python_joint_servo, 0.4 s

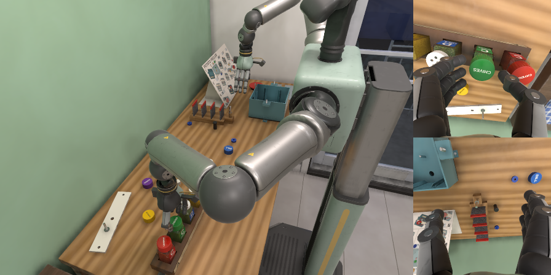R joints -19 129 23 131 -64 26 61, 400 -335 269, 1 0 -100, 0 100 0, 126, tips 0 -75 145, 23 74 147, 0 74 147, -23 74 147. L joints 116 73 -125 115 -78 2 46, 426 416 129, 0 0 -100, -12 99 0, 53, tips 0 36 145, 23 -34 146, 0 -35 147, -23 -34 146. Torso joints 786. Base. Camera 93 856 859, 33 -73 -60, -93 -37 -5
right.servo_j([-0.326, 2.245, 0.407, 2.279, -1.123, 0.456, 1.067])
right.gripper.move(0.126)
right.move_thumb(0.000, -0.075, 0.145)
right.move_index(0.023, 0.074, 0.147)
right.move_middle(0.000, 0.074, 0.147)
right.move_ring(-0.023, 0.074, 0.147)
left.servo_j([2.028, 1.280, -2.188, 2.006, -1.357, 0.042, 0.811])
left.gripper.move(0.053)
left.move_thumb(0.000, 0.036, 0.145)
left.move_index(0.023, -0.034, 0.146)
left.move_middle(0.000, -0.035, 0.147)
left.move_ring(-0.023, -0.034, 0.146)
torso.move(0.786)
base.move(0.000, 0.000, 0.000)

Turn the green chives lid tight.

right.servo_j([-0.324, 2.244, 0.407, 2.279, -1.123, 0.456, 1.067])
left.servo_j([1.977, 1.278, -2.163, 1.994, -1.346, 0.028, 1.155])
left.move_thumb(0.000, 0.037, 0.145)
left.move_index(0.023, -0.035, 0.146)
left.move_middle(0.000, -0.034, 0.147)
left.move_ring(-0.023, -0.034, 0.147)
